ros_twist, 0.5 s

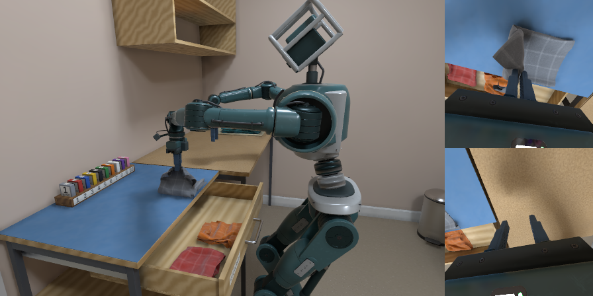R 509 -361 947, 1 0 -100, -1 -100 0, 43. L 546 39 914, -1 6 -100, 0 -100 -6, 6. Base. Camera 57 1031 1303, 27 -92 -27, -96 -28 -2

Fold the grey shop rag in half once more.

right_twist: {linear: {x: 0.000, y: 0.000, z: 0.000}, angular: {x: 0.00, y: 0.00, z: 0.00}}
right_gripper: {position: 0.043}
left_twist: {linear: {x: 0.000, y: 0.000, z: 0.000}, angular: {x: 0.00, y: 0.00, z: 0.00}}
left_gripper: {position: 0.007}
cmd_vel: {linear: {x: 0.000, y: -0.038}, angular: {z: 0.000}}
